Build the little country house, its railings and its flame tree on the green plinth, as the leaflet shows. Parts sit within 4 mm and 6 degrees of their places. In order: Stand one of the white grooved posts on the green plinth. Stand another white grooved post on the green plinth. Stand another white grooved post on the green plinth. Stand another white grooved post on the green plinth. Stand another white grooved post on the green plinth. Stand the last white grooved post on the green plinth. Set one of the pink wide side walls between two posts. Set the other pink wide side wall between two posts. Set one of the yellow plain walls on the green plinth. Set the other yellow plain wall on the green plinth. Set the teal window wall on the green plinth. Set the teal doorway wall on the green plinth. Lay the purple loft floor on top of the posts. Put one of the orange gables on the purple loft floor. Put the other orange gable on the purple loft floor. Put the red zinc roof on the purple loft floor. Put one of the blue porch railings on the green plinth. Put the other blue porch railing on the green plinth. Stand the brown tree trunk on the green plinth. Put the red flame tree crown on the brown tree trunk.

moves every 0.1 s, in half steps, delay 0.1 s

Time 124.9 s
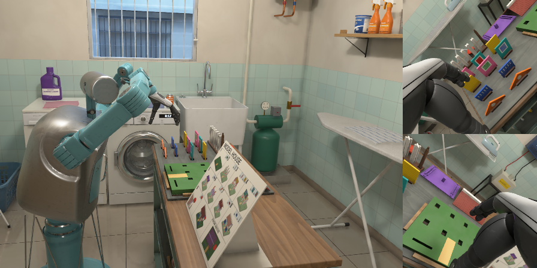C516 R460591627500600500600500507096t515488623i521606624m504606625e441554553 L424594723500600500400500493096t515512623i521394624m504394625e360601743

hold
R500498500 L500498500
R500492500e498496501 L500492500e504496502
R497484500e498490501 L497484500e507492502
R497478500e496482501 L497478500e507484502
R497472500e493476500 L497472500e502476503
R498464501e490470500 L500466500500500500500e501468502
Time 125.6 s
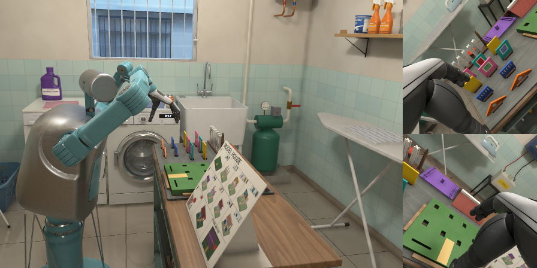C516 R460587627500600500600500507096t515488623i521606624m504606625e440551553 L424590723500600500400500493096t515512623i521394624m504394625e361598744

R498458501e487464500 L500458500e498460501
R498452501500500497500e486460501 L497452500e501456502
R499448498e484458499 L497448500e504452502
R499448498e484458499 L500448500e501450502
R500452500e486460501 L502452499e497452500
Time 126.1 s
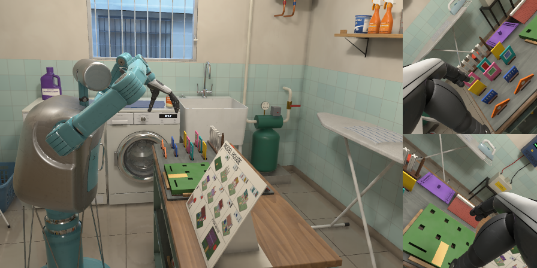C516 R459575627501600500600499507096t515488623i521606624m504606625e436542553 L423579723500600500400500493096t515512623i521394624m504394625e362588744

R500460500e488462501 L500460500e492458499
R500460500e487460500 L500460500e492456499
R500458500e486458501 L500456500500500497500e492454499
R500456500e487460502 L500456500e494454499
R500460500e488462501 L500460500e493456500
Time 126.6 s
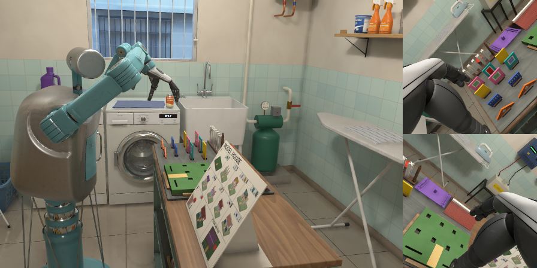C516 R459563627501600500600499507096t515488623i521606624m504606625e433531553 L424567723501600500400501493096t515512623i521394624m504394625e360575744

R500462500e490462500 L500462500e492456499
R502458499e488460501 L500460500e492454499
R500458500e488460501 L500458500500500500500e493452500
R500458500e488460501 L500456500e494452499
R501458502e488460501 L500458500e494454499
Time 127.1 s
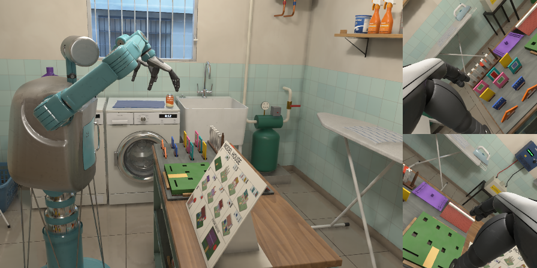C516 R459551627501600500600499507096t515488623i521606624m504606625e429518554 L423555723501600500400501493096t515512623i521394624m504394625e358560744

R502460499e490462503 L500460500e494456499
R502462499e491464502 L501460502e494456499
R500462500e491464502 L503462500e494456499
R500460500e491462502 L502462499e494456499
R500460500e491462502 L499462498e494456499
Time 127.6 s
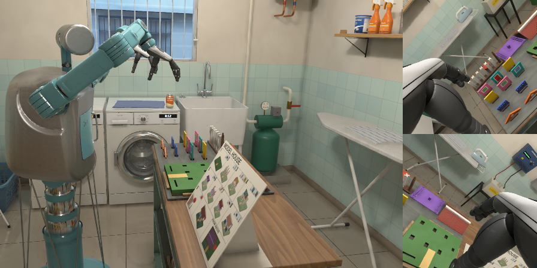C516 R459541627501600500600499507096t515488623i521606624m504606625e427510554 L424545723501600500400501493096t515512623i521394624m504394625e357551744

R500462500e491462502 L500460500e494456499
R501462502e492462503 L500462500e494456499
R501462502e494462502 L500462500e492456499
R500460500e494460502 L501460502500500500500e492454499
R500458500e491458502 L501458502e494450499
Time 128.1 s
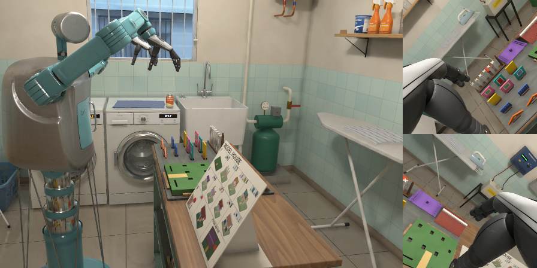C516 R459531627501600500600499507096t515488623i521606624m504606625e424500555 L424534723501600500400501493096t515512623i521394624m504394625e355539743

R500458500e491458502 L500458500e494452499
R502460499e494460502 L500458500e494452499
R502458499e494460502 L502456499e494450499
R500456500501500502500e492458503 L502454499e494450499
R500458500e492460503 L500458500e494454499
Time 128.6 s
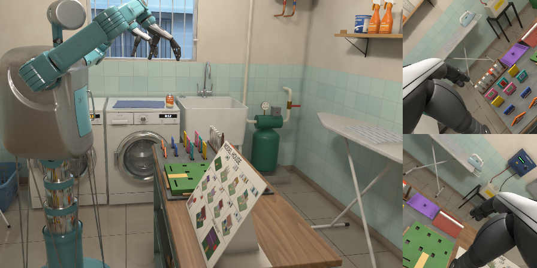C516 R460518627501600500600499507096t515488623i521606624m504606625e422487555 L424521723501600500400501493096t515512623i521394624m504394625e353523743

R500464500e494464502 L500464500e494458499
R501464502e495466504 L500464500e494460499
R503466500e497466502 L500466500e497460500
R502462499e497464502 L500464500e497458500
R502462499e496462501 L500462500e497456500
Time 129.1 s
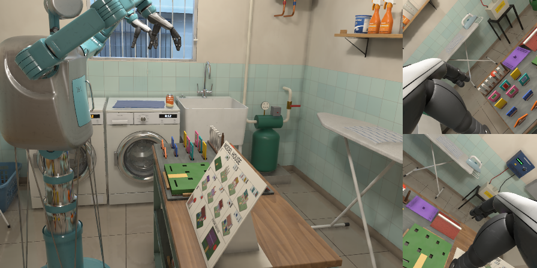C516 R460508627500600500600500507096t515488623i521606624m504606625e421477555 L424512723500600500400500493096t515512623i521394624m504394625e352512743

R500464500e497462502 L500462500500500500500e496456498
R500468500e498464501 L502468499e494460499
R500474500e500468500 L503474500e493466500
R500482500e500478500 L501482502e496476501
R500488500e501488502 L500488500e497486500
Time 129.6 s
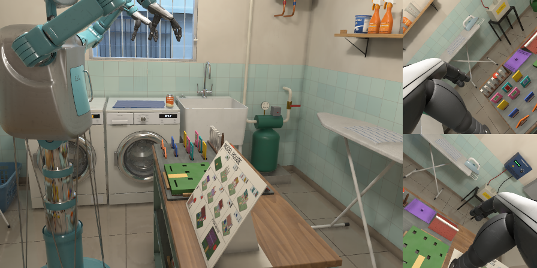C516 R460499627500600500600500507096t515488623i521606624m504606625e420468555 L424503723500600500400500493096t515512623i521394624m504394625e350502743

hold
hold
hold
B501501497
B502504488
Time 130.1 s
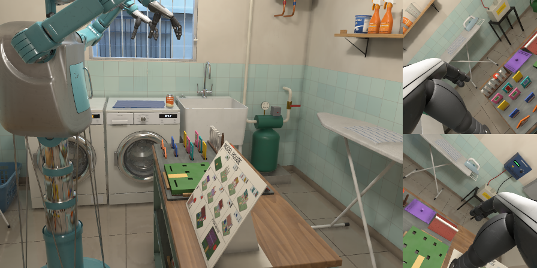C516 R460499627500600500600500507096t515488623i521606624m504606625e420468555 L425502723500600500400500493096t515512623i521394624m504394625e351502743

B505508476
R503500500498500501500 B508512464
B510516453
B512519444
B514521437
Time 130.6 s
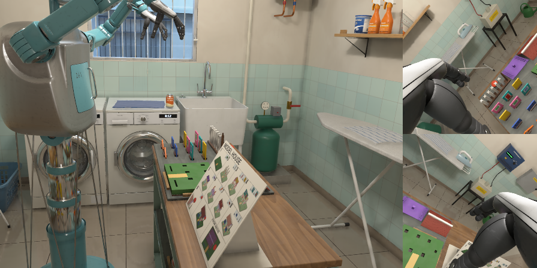C516 R465499618500600500600500494096t515488623i521606624m504606625e416468552 L443502718500600500400500506096t515512623i521394624m504394625e376501748

B515523431
B515524427
B516524426
L500500500 B516523427
B515522431
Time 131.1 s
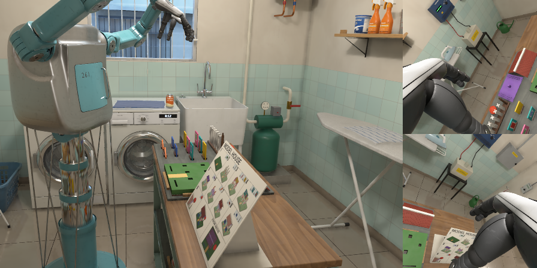C516 R473498599500600500594500466096t515488623i521606624m504606625e407468548 L478502701500600500406500533096t515512623i521394624m504394625e423501748

B514521436
L497500500500500500500 B512519443
L498500501 B510516452
B508512463
B506508474
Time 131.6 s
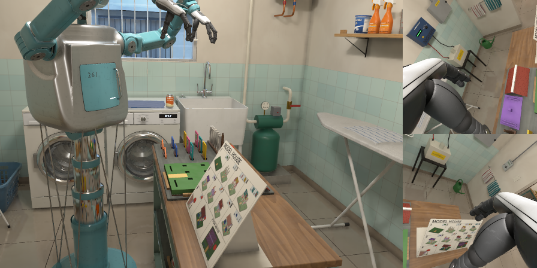C516 R475499582500600500584500446096t515488623i521606624m504606625e400468547 L503502680500600500416500553096t515512623i521394624m504394625e456501739

B503504486
hold
hold
hold
hold
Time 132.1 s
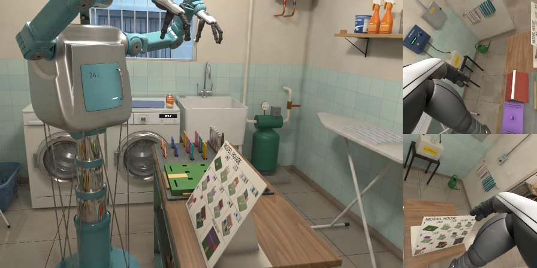C516 R474498578500600500582500443096t515488623i521606624m504606625e399468547 L506502676500600500418500557096t515512623i521394624m504394625e460501737

hold
hold
hold
hold
Li499500500m500507500
Li497500500m500533494
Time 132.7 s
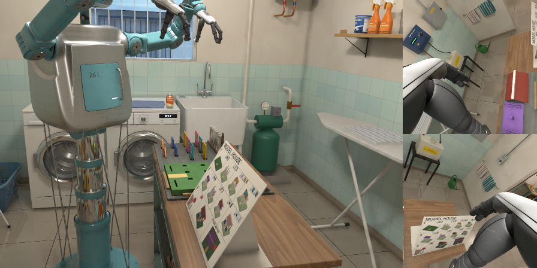C516 R474498578500600500582500443096t515488623i521606624m504606625e399468547 L506502676500600500418500557096t515512623i521394624m504394625e460501737

Li495500500m501556473
Li495500500m502552457
Lm503529460
hold
Lm500502491
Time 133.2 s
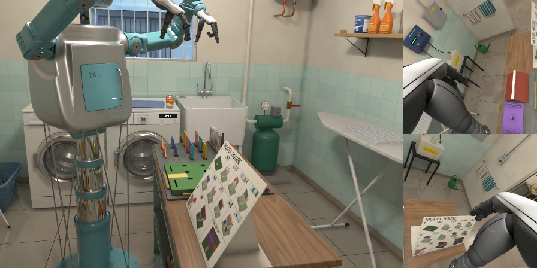C516 R474498578500600500582500443096t515488623i521606624m504606625e399468547 L506502676500600500418500557072t515512623i515395624m506456580e460501737

Lm500501494
Lm500500496
hold
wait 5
R502502499502500499500
R504508495504500499500
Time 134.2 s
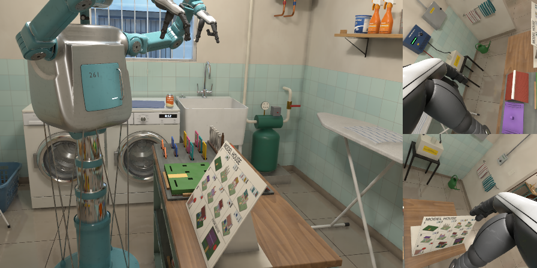C516 R474498578500600500582500443096t515488623i521606624m504606625e399468547 L506502676500600500418500557072t515512623i515395624m506456575e460501737

R507514490510498500500
R509522486513498500500
R511528482516498498500e501532467
R513534478520498497500e502544459
R514542472525498497500e498552454
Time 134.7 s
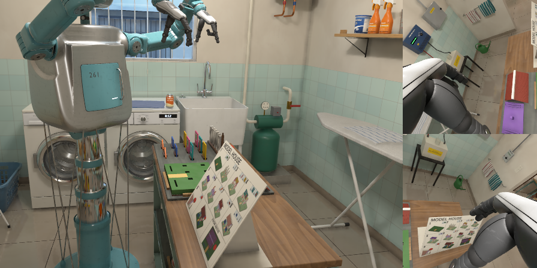C516 R476503576501600509583505445096t515488623i521606624m504606625e399473542 L506502676500600500418500557072t515512623i515395624m506456575e460501737

R515548466528498497500e493558450
R514554462529500496500e489564448
R513562458531502495500e482570446
R510570450532504493500e477580445
R506576444534508492500e470590445
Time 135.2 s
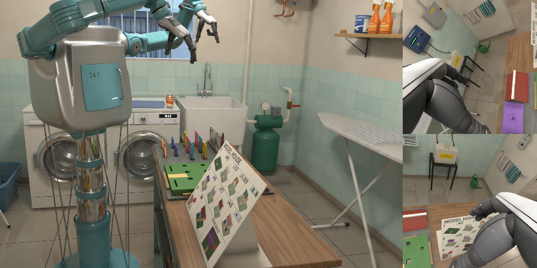C516 R480516568504594534584516448096t515488623i521606624m504606625e397489528 L506502676500600500418500557072t515512623i515395624m506456575e460501737

R499582438536510491500e458596447 Le498500501
R493588433536512491500e446594450
R484594427531516492500e439596458
R473600423528520491500e429600465
R463604420526522491500e416594470
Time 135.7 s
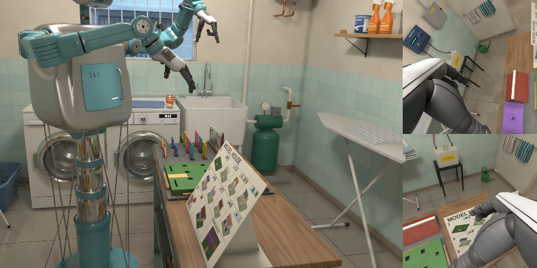C516 R479541549517576562579527445096t515488623i521606624m504606625e380520513 L506502676500600500418500557072t515512623i515395624m506456575e460501737

R452606418523524491500e406582477
R439608418520524493500e399574485
R425608419515524494500e391562491
R413604420508526494500e386550497
R403596415500526493500e382532502
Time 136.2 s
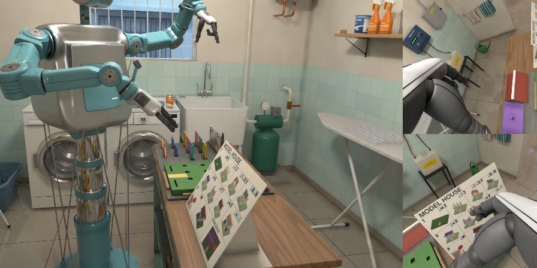C516 R466567530535563569569532435096t515488623i521606624m504606625e359536509 L506502676500600500418500557072t515512623i515395624m506456575e460501737

R391586399489524488500e376510504
R379566383471522484500e375486506
R372542381457514482500e382464508
R371516394451504484500
R377498414448496486500
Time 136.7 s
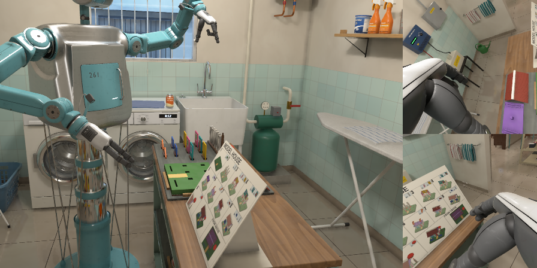C516 R437587501556567548558510419096t515488623i521606624m504606625e326536511 L506502676500600500418500557072t515512623i515395624m506456575e460501737

R384488441450486492500
R393480467453478497500
R404478484458474501500
R415480503465470506500
R425480516472468509500e484420509 Le500502500
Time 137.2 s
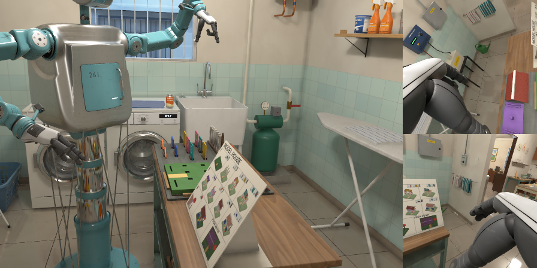C516 R406584485556580522568471432096t515488623i521606624m504606625e307515514 L506502676500600500418500557072t515512623i515395624m506456575e460501737

R437482522477468509500e496420508
R447484526480468510500e505428506
R454484529484470509500e509440506
R461486529490472510500e514444505
R467488527494474509500e515454504
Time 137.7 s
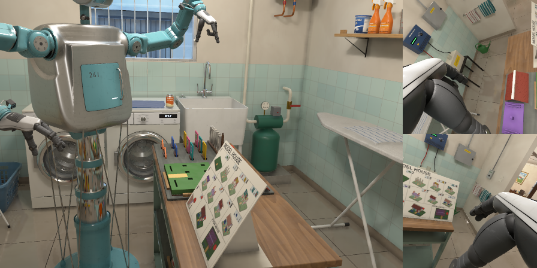C516 R388579491542589518587466465096t515488623i521606624m504606625e307492516 L506502676500600500418500557072t515512623i515395624m506456575e460501737

R474490522495478506500e515462504
R480492517496484505500
R487494512498488504500
R492498509500492503500
hold
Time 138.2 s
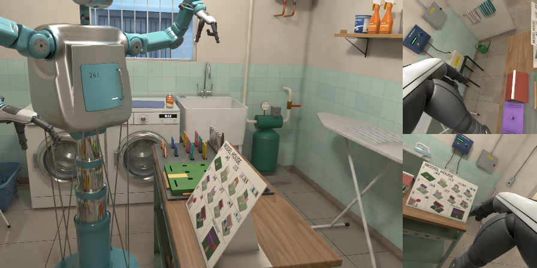C516 R382577496534592520593470480096t515488623i521606624m504606625e309486517 L506502676500600500417500557072t515512623i515395624m506456575e460502737

R500500500
hold
hold
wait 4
L504502502
L513506510496496498500
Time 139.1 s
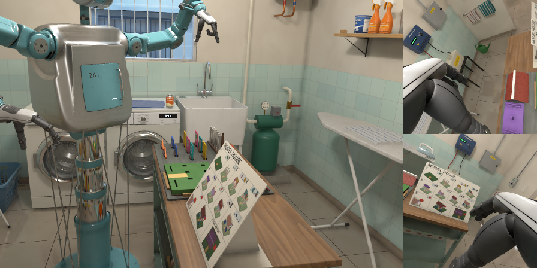C516 R381577496533592521594470482096t515488623i521606624m504606625e309486517 L506502676500600500418500557072t515512623i515395624m506456575e460502737

L525512521494490495500
L538520534490486493500
L550532548488482491500
L560544558488476491500
L564558567488472491500
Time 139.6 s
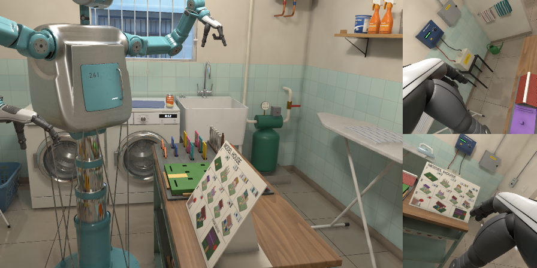C516 R381577496534592521594470482096t515488623i521606624m504606625e309486517 L516508684506600492412509546072t515512623i515395624m506456575e459511739

L565574574488468491500e485594496
L564592580490466493500e484606485
L558608579491464494500e481610474
L549624576495464496500e475612466
L537638567498464501500e472610456
